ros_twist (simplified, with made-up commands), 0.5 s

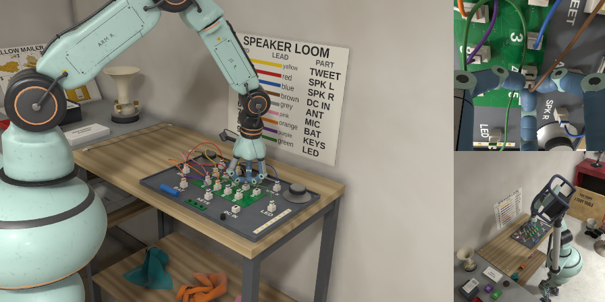R 463 -202 35, 4 9 -100, 92 -39 0, 6, tips 0 -13 133, 9 9 133, -7 3 130. Base. Camera -412 -900 603, 69 61 -39, 67 -74 2

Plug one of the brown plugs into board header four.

twist: {linear: {x: 0.000, y: 0.000, z: -0.004}, angular: {x: 0.00, y: 0.00, z: 0.00}}
gripper: {position: 0.000}
thumb: {thumb_x: 0.000, thumb_y: 0.000, thumb_z: 0.000}
index: {index_x: 0.000, index_y: 0.000, index_z: 0.000}
middle: {middle_x: 0.000, middle_y: 0.000, middle_z: 0.000}
cmd_vel: {linear: {x: 0.000, y: 0.000}, angular: {z: 0.000}}
